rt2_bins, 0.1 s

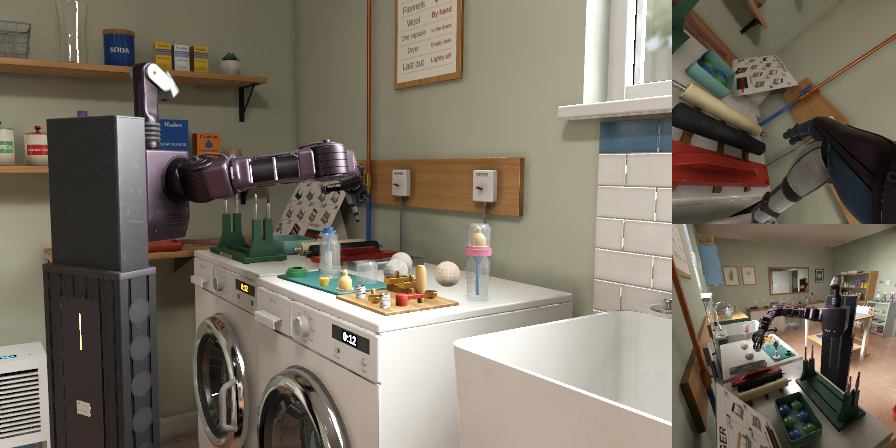R 597 -309 1020, 44 -2 -90, 81 43 39, 81, tips 13 -11 103, 20 89 104, 5 90 105, -9 34 55, -18 32 50. Base. Camera -1077 -1193 1157, 86 49 -9, 50 -87 0

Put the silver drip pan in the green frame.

0 128 123 121 120 132 134 0 128 131 129 128 126 128 128 126 128 128 128 128 128 128 128 128 128 128
